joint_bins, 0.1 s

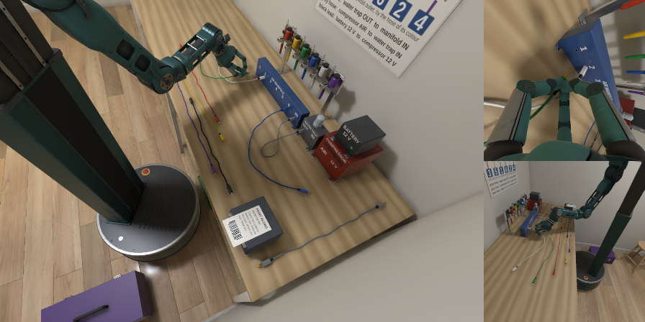R joints -59 24 78 8 -67 83, 428 463 820, 73 18 -66, 59 -66 46, 0, tips 0 -10 149, 0 0 146, -9 5 151. Torso joints 644. Base. Camera 441 -419 1432, 3 55 -84, 99 9 9

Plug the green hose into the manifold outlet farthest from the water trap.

131 132 119 133 134 120 48 128 128 128 128 128 128 128 128 128 128 128 128 128
